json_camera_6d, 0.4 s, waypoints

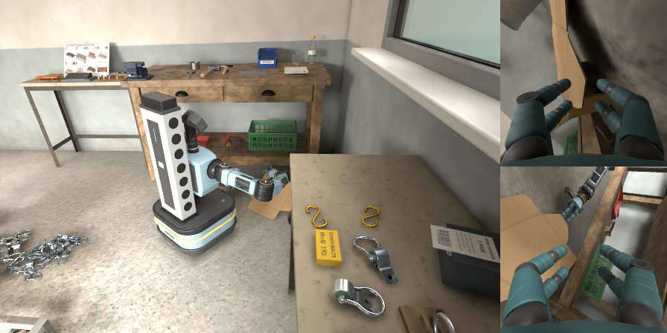R 116 57 1909, -42 -1 91, -40 -90 -20, 45, tips 18 -30 131, 19 31 131, -19 30 131, -19 -31 131. L -33 161 2263, 95 26 -15, 3 42 91, 35, tips 19 26 131, 19 -25 131, -19 -25 131, -19 26 130. Base. Camera 1327, -4 -87 -49
{"right": {"position": [0.116, 0.057, 1.909], "rotation": [-0.818, 0.443, -0.367, -0.397, -0.897, -0.196], "gripper": 0.045, "thumb": [0.018, -0.030, 0.131], "index": [0.019, 0.031, 0.131], "middle": [-0.019, 0.030, 0.131], "ring": [-0.019, -0.031, 0.131]}, "left": {"position": [-0.033, 0.161, 2.263], "rotation": [-0.296, 0.870, -0.395, 0.028, 0.421, 0.906], "gripper": 0.035, "thumb": [0.019, 0.026, 0.131], "index": [0.019, -0.025, 0.131], "middle": [-0.019, -0.025, 0.131], "ring": [-0.019, 0.026, 0.130]}, "base": [0.000, 0.000, 0.000]}

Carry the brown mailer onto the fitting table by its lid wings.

{"right": {"position": [0.116, 0.057, 1.909], "rotation": [-0.818, 0.443, -0.367, -0.398, -0.896, -0.194], "gripper": 0.045, "thumb": [0.018, -0.030, 0.130], "index": [0.019, 0.031, 0.131], "middle": [-0.019, 0.031, 0.131], "ring": [-0.019, -0.031, 0.131]}, "left": {"position": [-0.006, 0.164, 2.249], "rotation": [-0.297, 0.867, -0.399, 0.112, 0.447, 0.888], "gripper": 0.034, "thumb": [0.019, 0.026, 0.132], "index": [0.019, -0.025, 0.131], "middle": [-0.019, -0.025, 0.131], "ring": [-0.019, 0.024, 0.131]}, "base": [0.000, 0.000, 0.000]}
